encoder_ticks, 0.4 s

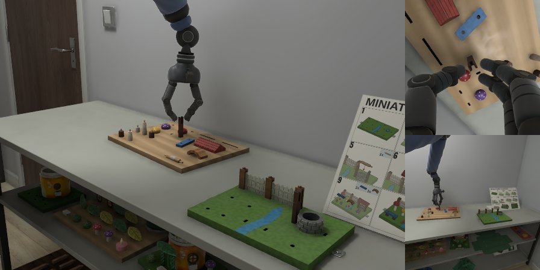R joints -35 131 3 100 -51 30 -8, 648 -656 95, -10 3 -99, -64 77 9, 24, tips 0 -24 177, 15 23 178, -15 22 179. Torso joints 609. Base. Camera -589 -1388 475, 85 44 -30, 47 -88 2
1654,3535,2079,3182,1469,2393,1960,24,0,-24,177,15,23,178,-15,22,179,609,0,0,2048

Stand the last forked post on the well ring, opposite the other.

1632,3528,2083,3181,1482,2376,1965,24,0,-24,177,15,23,178,-15,22,179,609,0,0,2048
